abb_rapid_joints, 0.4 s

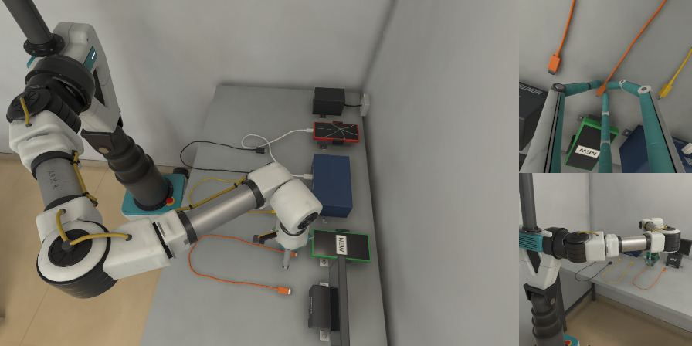R joints 103 63 -103 95 92 -82 -44, 613 -435 12, 0 0 -100, 24 97 0, 14, tips 0 -15 200, 7 4 200, -15 9 199. Torso joints 252. Base. Camera 553 -658 781, -1 54 -84, 100 -3 -3
MoveAbsJ [103.0,63.1,-102.7,94.9,91.8,-82.4,-44.4], vmax, fine, tool0;
g_MoveTo 14.1;
Set_thumb [0.0,-14.9,199.7];
Set_index [7.0,4.3,199.7];
Set_middle [-14.9,8.5,199.2];
Set_torso [252.4];
Set_base [0.0,0.0,0.0];

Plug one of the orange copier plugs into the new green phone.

MoveAbsJ [102.8,63.1,-102.9,94.8,91.7,-82.1,-44.4], vmax, fine, tool0;
g_MoveTo 0.0;
Set_thumb [0.0,-2.1,195.5];
Set_index [-8.0,-4.4,193.5];
Set_middle [-0.8,0.1,193.9];
